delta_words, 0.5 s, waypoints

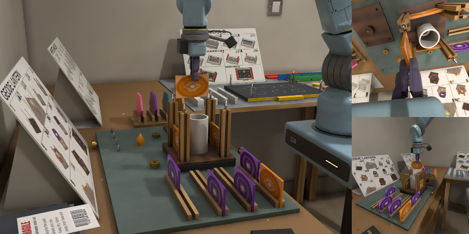R 48 185 980, 1 100 0, 26 0 -96, 4. Base. Camera 406, 0 29 96, 100 0 0

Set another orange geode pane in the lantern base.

R down 13 close 4 B500500500
